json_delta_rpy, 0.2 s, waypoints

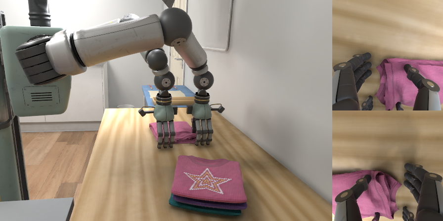R 606 -111 20, 0 6 -100, -12 -99 -6, 77, tips 0 -48 145, 23 46 147, 0 46 147, -23 46 147. L 457 -94 20, 1 5 -100, 12 99 5, 76, tips 0 48 145, 23 -46 147, 0 -45 146, -23 -46 146. Base. Camera 130 -982 398, 34 90 -27, 94 -35 3

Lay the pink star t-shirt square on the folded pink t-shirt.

{"right": {"position": {"x": -0.5, "y": 1.5, "z": -3.0}, "rotation": {"roll": 0.2, "pitch": 0.3, "yaw": 0.1}, "grip": 0.49, "thumb": {"thumb_x": 0.0, "thumb_y": 11.6, "thumb_z": -0.5}, "index": {"index_x": 0.0, "index_y": -6.0, "index_z": 0.0}, "middle": {"middle_x": 0.0, "middle_y": -6.1, "middle_z": 0.0}, "ring": {"ring_x": 0.0, "ring_y": -6.5, "ring_z": 0.0}}, "left": {"position": {"x": 0.3, "y": 2.8, "z": -3.3}, "rotation": {"roll": 0.3, "pitch": -0.1, "yaw": 0.0}, "grip": 0.49, "thumb": {"thumb_x": 0.0, "thumb_y": -11.1, "thumb_z": -0.6}, "index": {"index_x": 0.0, "index_y": 4.4, "index_z": 0.0}, "middle": {"middle_x": 0.0, "middle_y": 5.6, "middle_z": 0.0}, "ring": {"ring_x": 0.0, "ring_y": 5.6, "ring_z": 0.0}}, "base": {"forward": 0.0, "left": 0.2, "turn_left": 0.0}}
